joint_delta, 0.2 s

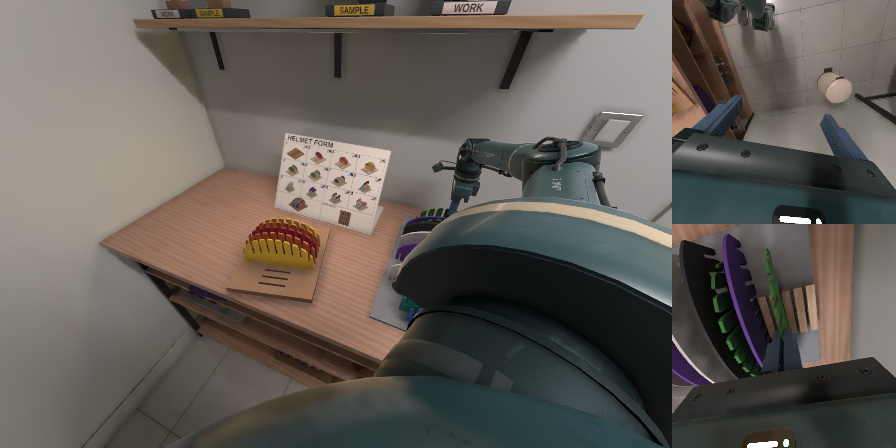R joints 48 88 -73 43 -73 73 -69, 252 -766 117, -1 0 -100, 36 -93 0, 3. L joints 169 73 -126 119 -51 115 -131, 271 330 458, 1 0 -100, 0 100 0, 110. Torso joints 468. Base. Head -45 41. Camera 89 -60 585, 54 -54 -65, -71 -71 0

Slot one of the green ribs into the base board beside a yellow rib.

R505506505508493507504497 L500501500500500500500500 B500500500
